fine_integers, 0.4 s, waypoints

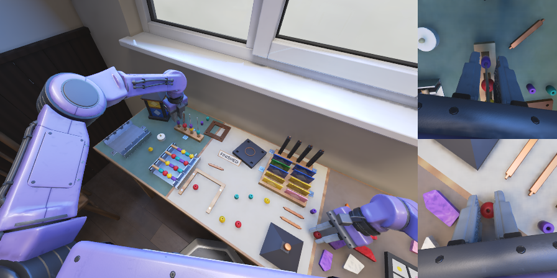R 243 -331 22, -17 47 -87, 94 34 0, 21. L 657 229 82, 11 13 -99, 77 -64 0, 22. Base. Head 7 52. Camera 125 9 624, 61 8 -79, 12 -99 0
24349,-33106,2163,-15365,-21976,-4088,2067,65693,22881,8197,-27725,-12929,-2389,2171,0,0,0,1234,9082

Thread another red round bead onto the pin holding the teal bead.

27941,-28801,7466,-15472,-21860,-4117,18,65053,22543,16424,-27732,-12923,-2480,2171,-1,-1,1,1372,9048
